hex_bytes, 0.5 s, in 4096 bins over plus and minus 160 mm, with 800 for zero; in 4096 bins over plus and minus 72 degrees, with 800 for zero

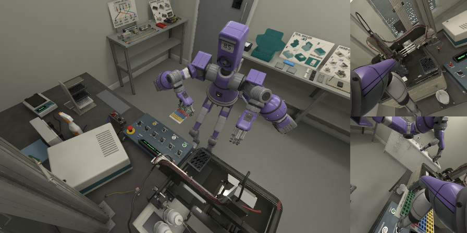R 105 749 687, -5 100 -6, 76 0 -65, 80, tips 15 0 125, 23 95 126, 6 95 125, -11 43 56. L 354 676 474, 0 100 0, 52 0 85, 96, tips 15 12 123, 21 -106 124, 4 -106 125, -13 -107 122. Base. Camera 1855, 4 77 64, 100 -5 0

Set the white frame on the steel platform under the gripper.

80080080080080080050A800800800800800800800800800800800800800800800800800800000800800800800800800800800800800800800943BBA818
